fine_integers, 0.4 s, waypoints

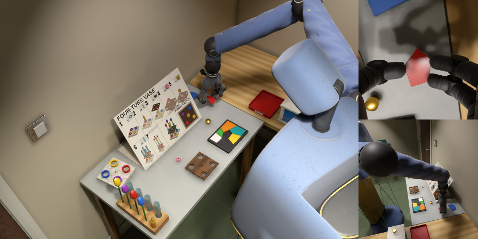R 845 -243 44, 5 0 -100, 2 -100 0, 30, tips 0 -28 159, 15 25 160, -15 24 160. Base. Camera -281 578 1460, 58 -32 -75, -53 -84 -5
84460,-24253,4403,31396,277,810,3031,0,-2845,15900,1517,2450,16007,-1517,2422,16032,0,0,0

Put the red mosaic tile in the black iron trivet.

76236,-24669,6413,30938,-6058,5710,1572,0,-1934,15495,1517,1708,15720,-1517,1684,15740,5,8,11
